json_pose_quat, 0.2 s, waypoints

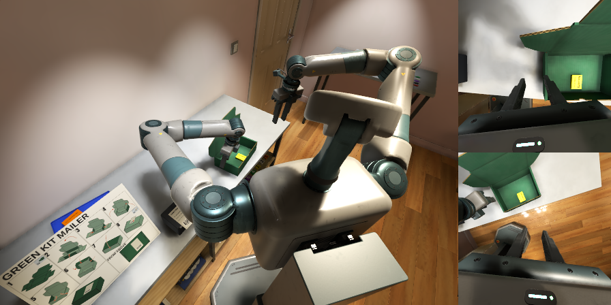R 551 -163 1218, 7 2 -100, 26 -97 0, 40. L 545 98 979, 12 15 -98, 81 -59 1, 50. Base. Camera -179 282 1845, 66 -19 -73, -24 -97 4
{"right": {"position": [0.551, -0.163, 1.218], "rotation": [0.006, -0.991, -0.129, -0.034], "gripper": 0.040}, "left": {"position": [0.545, 0.098, 0.979], "rotation": [0.037, -0.887, -0.451, -0.089], "gripper": 0.050}, "base": [0.000, 0.000, 0.000]}

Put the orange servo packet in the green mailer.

{"right": {"rotation": [0.005, -0.991, -0.129, -0.034]}, "left": {"position": [0.520, 0.160, 0.978], "rotation": [0.044, -0.865, -0.493, -0.083], "gripper": 0.053}}
